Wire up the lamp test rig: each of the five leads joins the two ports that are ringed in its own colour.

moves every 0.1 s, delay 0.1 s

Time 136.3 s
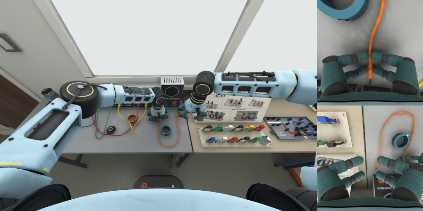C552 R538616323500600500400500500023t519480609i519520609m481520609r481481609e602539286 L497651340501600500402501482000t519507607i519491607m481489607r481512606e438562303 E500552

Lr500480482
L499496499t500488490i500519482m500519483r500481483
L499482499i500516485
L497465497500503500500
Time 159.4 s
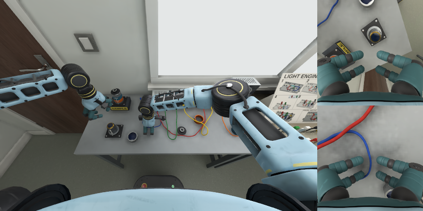C552 R486650323500600499496499400022t519481609i519519609m481520609r481481609e552562303 L429610324501600500445500416023t519520609i519480609m481480609r481519609e380541267 E500552

Rr500500501
Ri500501501
hold
Rt500499502i500501502
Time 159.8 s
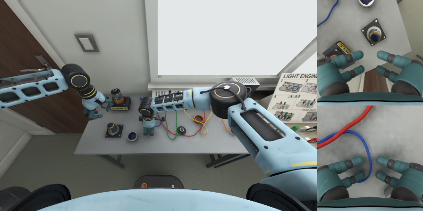C552 R485650323500600500496500400021t519481608i519519608m481519608r481481608e552562303 L429610324501600500445500416023t519520609i519480609m481480609r481519609e380542268 E500552

Rm500501502
Rr500499502
hold
Rt500498503i500502503m500501503
Rr500499503
Rt500503502i500497502m500496502r500504502
Rt499504501i500496501m500496501r500504501
Rt499505500i500495500m500495500r500505500
Rt500504501i500496501m500496501r500505501
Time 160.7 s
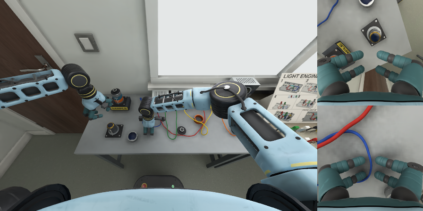C552 R485650323500600500496500400014t518485608i519515608m481515608r481485608e552562303 L429610324501600500445500416023t519520609i519480609m481480609r481519609e380542268 E500552

Rt500504501i500496501m500496501r500504501
Rt500504501i500496501m500496501r500504501
Rt500504501i500496501m500496501r500504501
Rt500503502i500497502m500497502
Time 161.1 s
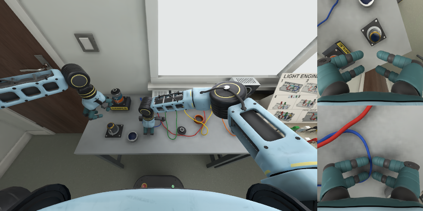C552 R485650323500600500496500400002t518491607i519510607m481510607r481490607e552562303 L429610324501600500445500416023t519520609i519480609m481480609r481519609e380541268 E500552

Rt500503502i500497502m500497502r500503502
Rt500503502i500497502m500497502r500503502
Rt501503502i500497502m500496502r500504502
Rt501504501i500496501m500496501r500504501
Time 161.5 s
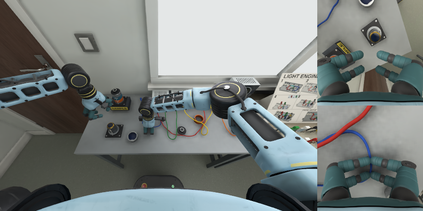C552 R485650323500600500496500400000t518494608i519508608m481507609r481493609e552562303 L429610324501600500445500416023t519520609i519480609m481480609r481519609e380541268 E500552

Rt500499501i500501501m500496501r500504501
Rt499500501i500499500m500499500r500501500
Rt499505496i500490493m500491493r500509493
Rt500511490i500483485m500483484r500517484
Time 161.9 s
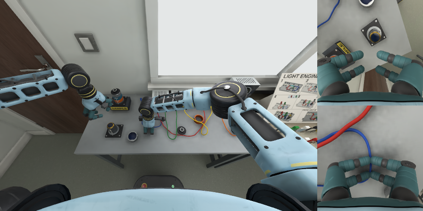C552 R485650323499600500496500400000t518495608i519508608m481506609r481493609e552562303 L429610324501600500445500416023t519520609i519480609m481480609r481519609e380542268 E500552

R502504499t500514487i500479478m500479477r500521477
R501490499500502499500m500479478r500521478
R499474498500504499500
R496460498500506500500e502477503
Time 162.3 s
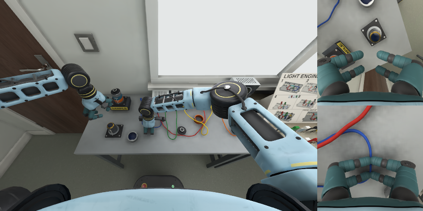C552 R485647323500600500494500400000t518495608i519507608m481506608r481494608e552560303 L429610324501600500445500416023t519520609i519480609m481480609r481519609e380541267 E500552

R494454497500508500500
R493454497500510500500
R492455498499511500500
R492455499499513500500
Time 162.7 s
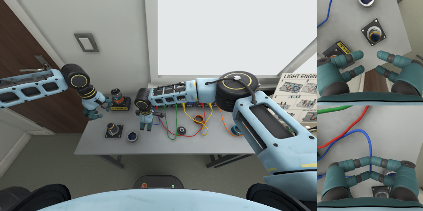C552 R483632322500600500483500401000t518495608i519507608m481506609r481494608e553552304 L429610324501600500445500416023t519520609i519480609m481480609r481519609e380541267 E500552

R492455500500515500500e498478499
R493456500500517500500e495478499
R493456501500519500500e495478498
R493456501500520500500e495479497
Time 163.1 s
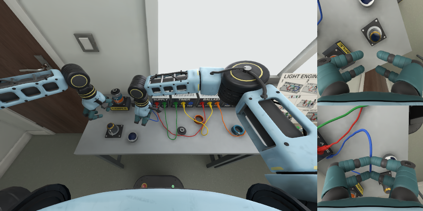C552 R480617322500600500465500406000t518495608i519507608m481506609r481494608e552545303 L429611324501600500445500416023t519520609i519480609m481480609r481519609e380541267 E500552

R493456502500521500500
R493456503500522500500
R493456503499522500500
R492456502499522500500
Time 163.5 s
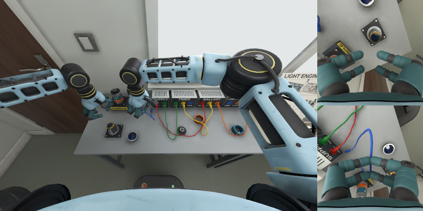C552 R477602324500600500442500419000t518495608i519507608m481506609r481494608e551538302 L429610324501600500445500416023t519520609i519480609m481480609r481519609e380541267 E500552

R492455502500522500500e489480494
R493456502500522500500e488478493
R493456502500522500500
R494460502500520500500
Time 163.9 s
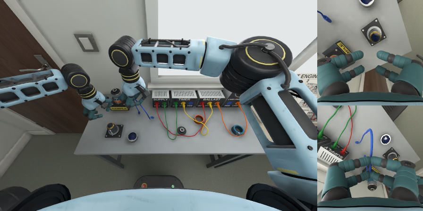C552 R474587325500600500423500436000t518495608i519507608m481506609r481494608e547531300 L429610324501600500445500416023t519520609i519480609m481480609r481519609e380541267 E500552

R495465502500517500500
R497478501500511500500
R499489500
hold
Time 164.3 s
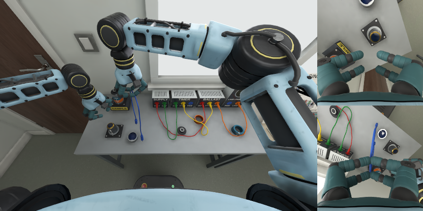C552 R473578325500600499414500449000t518495608i519507608m481506609r481494608e545527298 L429610324501600500445500416023t519520609i519480609m481480609r481519609e380541267 E500552

hold
hold
hold
hold
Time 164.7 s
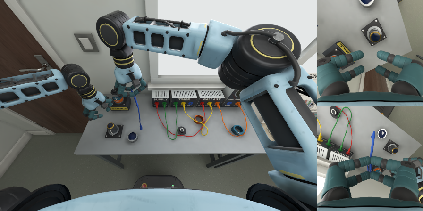C552 R473578326500600499414500449000t518495608i519507608m481506609r481494608e544527298 L429610324501600500445500416023t519520609i519480609m481480609r481519609e380541267 E500552

hold
hold
hold
hold
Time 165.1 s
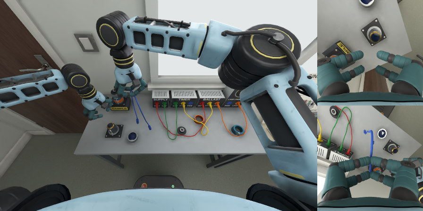C552 R473578326500600499414500449000t518495608i519507608m481506609r481494608e544527298 L429610324501600500445500416023t519520609i519480609m481480609r481519609e380541267 E500552

hold
hold
hold
hold
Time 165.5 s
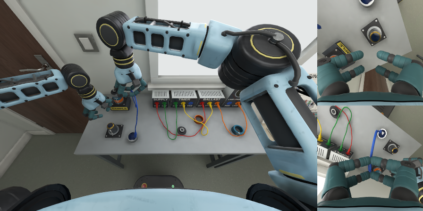C552 R473578326500600499414500449000t518495608i519507608m481506609r481494608e544527298 L429610324501600500445500416023t519520609i519480609m481480609r481519609e380541267 E500552

hold
hold
hold
hold
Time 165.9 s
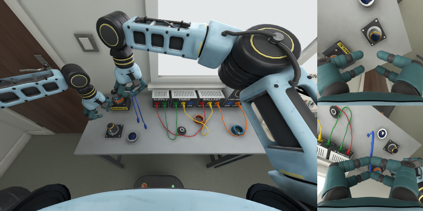C552 R473578326500600499414500449000t518495608i519507608m481506609r481494608e544527298 L429610324501600500445500416023t519520609i519480609m481480609r481519609e380541267 E500552

hold
hold
hold
hold
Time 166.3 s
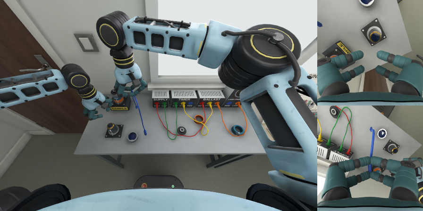C552 R473578326500600499414500449000t518495608i519507608m481506609r481494608e544527298 L429610324501600500445500416023t519520609i519480609m481480609r481519609e380541267 E500552

hold
hold
hold
hold
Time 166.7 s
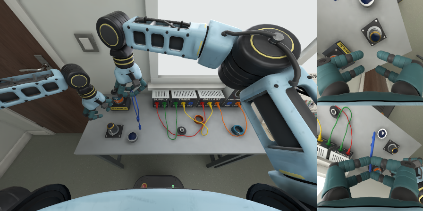C552 R473578326500600499414500449000t518495608i519507608m481506609r481494608e544527298 L429610324501600500445500416023t519520609i519480609m481480609r481519609e380541267 E500552

hold
hold
hold
hold
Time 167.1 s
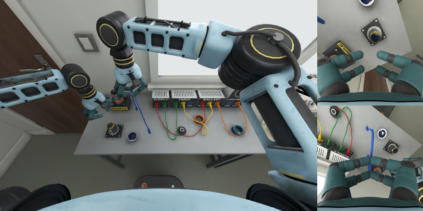C552 R473578326500600499414500449000t518495608i519507608m481506609r481494608e544527298 L429610324501600500445500416023t519520609i519480609m481480609r481519609e380541267 E500552

hold
hold
hold
hold
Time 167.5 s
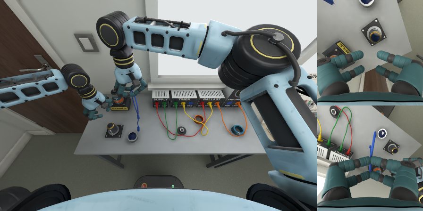C552 R473578326500600499414500449000t518495608i519507608m481506609r481494608e544527298 L429610324501600500445500416023t519520609i519480609m481480609r481519609e380541267 E500552

hold
hold
hold
hold
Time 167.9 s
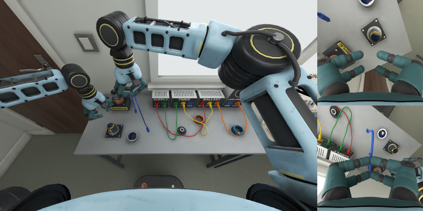C552 R473578326500600499414500449000t518495608i519507608m481506609r481494608e544527298 L429610324501600500445500416023t519520609i519480609m481480609r481519609e380541267 E500552

hold
hold
hold
hold
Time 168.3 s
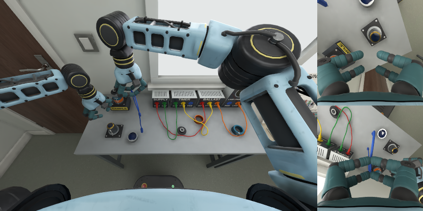C552 R473578326500600499414500449000t518495608i519507608m481506609r481494608e544527298 L429610324501600500445500416023t519520609i519480609m481480609r481519609e380541267 E500552

hold
hold
hold
hold
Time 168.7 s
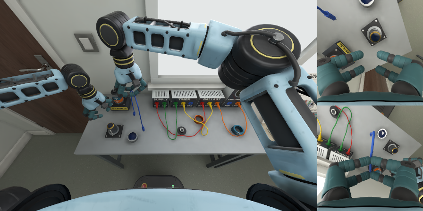C552 R473578326500600499414500449000t518495608i519507608m481506609r481494608e544527298 L429610324501600500445500416023t519520609i519480609m481480609r481519609e380541267 E500552

hold
hold
hold
hold
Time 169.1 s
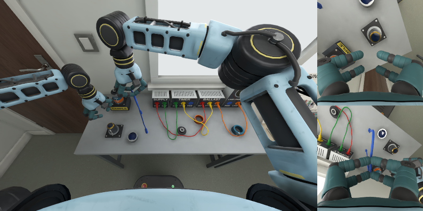C552 R473578326500600499414500449000t518495608i519507608m481506609r481494608e544527298 L429610324501600500445500416023t519520609i519480609m481480609r481519609e380541267 E500552

hold
hold
hold
hold
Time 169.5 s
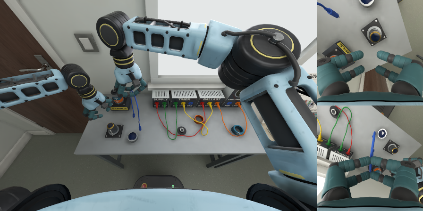C552 R473578326500600499414500449000t518495608i519507608m481506609r481494608e544527298 L429610324501600500445500416023t519520609i519480609m481480609r481519609e380541267 E500552

hold
hold
hold
hold
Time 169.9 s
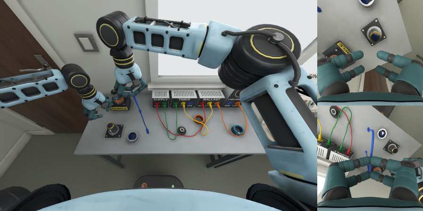C552 R473578326500600499414500449000t518495608i519507608m481506609r481494608e544527298 L429610324501600500445500416023t519520609i519480609m481480609r481519609e380541267 E500552

hold
hold
hold
hold
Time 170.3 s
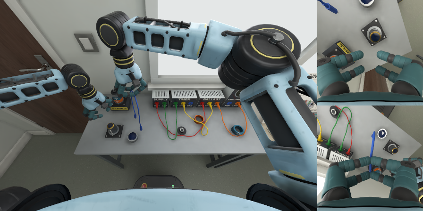C552 R473578326500600499414500449000t518495608i519507608m481506609r481494608e544527298 L429610324501600500445500416023t519520609i519480609m481480609r481519609e380541267 E500552

hold
hold
hold
hold
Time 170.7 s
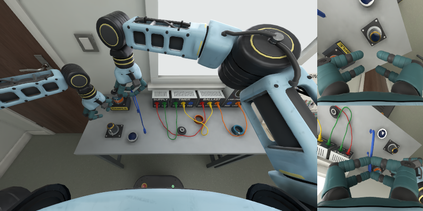C552 R473578326500600499414500449000t518495608i519507608m481506609r481494608e544527298 L429610324501600500445500416023t519520609i519480609m481480609r481519609e380541267 E500552

hold
hold
hold
hold
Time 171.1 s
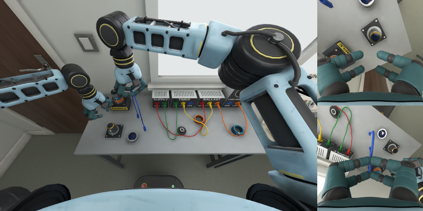C552 R473578326500600499414500449000t518495608i519507608m481506609r481494608e544527298 L429610324501600500445500416023t519520609i519480609m481480609r481519609e380541267 E500552

hold
hold
hold
hold
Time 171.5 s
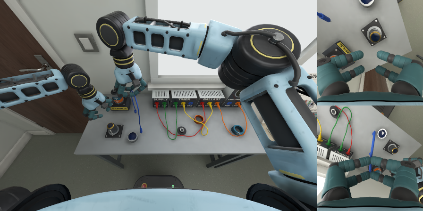C552 R473578326500600499414500449000t518495608i519507608m481506609r481494608e544527298 L429610324501600500445500416023t519520609i519480609m481480609r481519609e380541267 E500552

hold
hold
hold
hold
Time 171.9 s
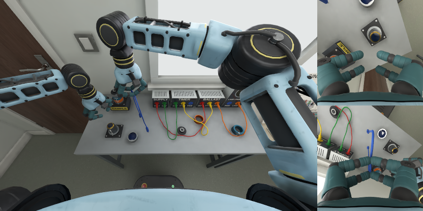C552 R473578326500600499414500449000t518495608i519507608m481506609r481494608e544527298 L429610324501600500445500416023t519520609i519480609m481480609r481519609e380541267 E500552

hold
hold
hold
hold
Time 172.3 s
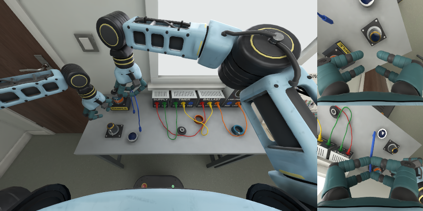C552 R473578326500600499414500449000t518495608i519507608m481506609r481494608e544527298 L429610324501600500445500416023t519520609i519480609m481480609r481519609e380541267 E500552

hold
hold
hold
hold
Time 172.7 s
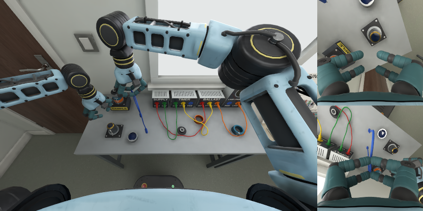C552 R473578326500600499414500449000t518495608i519507608m481506609r481494608e544527298 L429610324501600500445500416023t519520609i519480609m481480609r481519609e380541267 E500552

hold
hold
hold
hold
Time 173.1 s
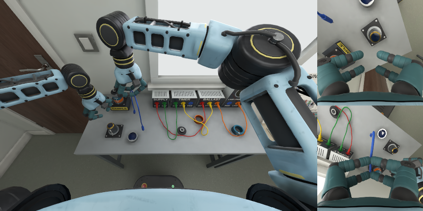C552 R473578326500600499414500449000t518495608i519507608m481506609r481494608e544527298 L429610324501600500445500416023t519520609i519480609m481480609r481519609e380541267 E500552

hold
hold
hold
hold
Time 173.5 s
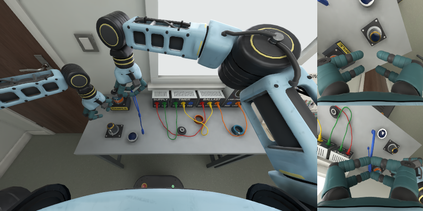C552 R473578326500600499414500449000t518495608i519507608m481506609r481494608e544527298 L429610324501600500445500416023t519520609i519480609m481480609r481519609e380541267 E500552

hold
hold
hold
hold
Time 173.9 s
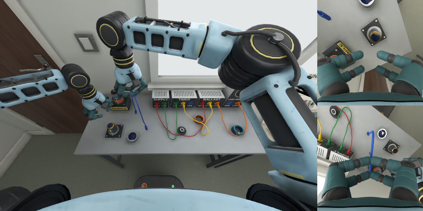C552 R473578326500600499414500449000t518495608i519507608m481506609r481494608e544527298 L429610324501600500445500416023t519520609i519480609m481480609r481519609e380541267 E500552

hold
hold
hold
hold
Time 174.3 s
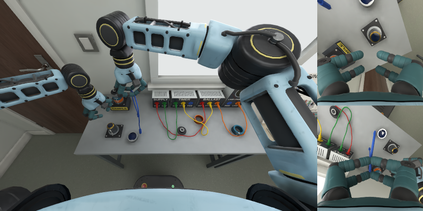C552 R473578326500600499414500449000t518495608i519507608m481506609r481494608e544527298 L429610324501600500445500416023t519520609i519480609m481480609r481519609e380541267 E500552

hold
hold
hold
hold
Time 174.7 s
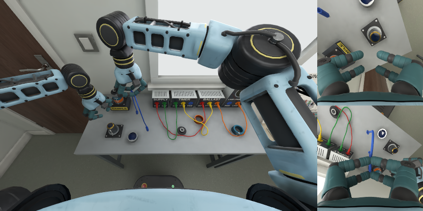C552 R473578326500600499414500449000t518495608i519507608m481506609r481494608e544527298 L429610324501600500445500416023t519520609i519480609m481480609r481519609e380541267 E500552

hold
hold
hold
hold
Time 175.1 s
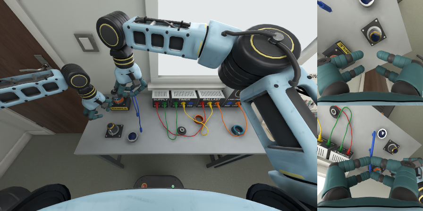C552 R473578326500600499414500449000t518495608i519507608m481506609r481494608e544527298 L429610324501600500445500416023t519520609i519480609m481480609r481519609e380541267 E500552

hold
hold
hold
R510508495501501500500
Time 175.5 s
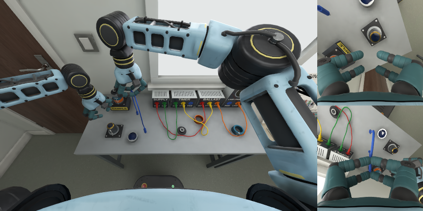C552 R473578326500600499414500449000t518495608i519507608m481506609r481494608e544527298 L429610324501600500445500416023t519520609i519480609m481480609r481519609e380541267 E500552

R518518491501502500500
R527527488500503500500
R531531486e533507506
R532533486499503500500e533507504
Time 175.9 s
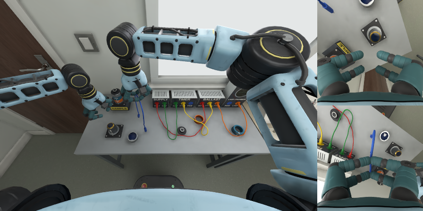C552 R480586323500600500413500451000t518495608i519507608m481506609r481494608e553529300 L429610324501600500445500416023t519520609i519480609m481480609r481519609e380541267 E500552

R532534485500503500500
R532534485500504500500
R532533485500503500500
R532533486499503500500
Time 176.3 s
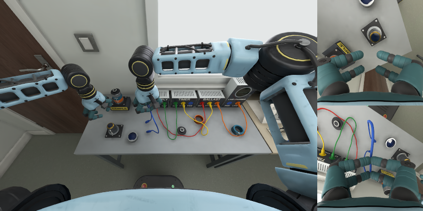C552 R490597318499600501411500455000t518495607i519507608m481506609r481494608e565532301 L429610324501600500445500416023t519520609i519480609m481480609r481519609e380541267 E500552

R532533486499503500500
R532533486500503500500e527509497
R532534485500503499500
R532533485500503499500
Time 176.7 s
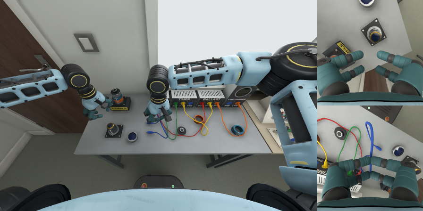C552 R501609313499600501409500458000t518495607i519507608m481506609r481494608e574535300 L429610324501600500445500416023t519520609i519480609m481480609r481519609e379541267 E500552

R532533485500503500500
R532533486500503500500
R532533486500503500500
R532534486500503500500
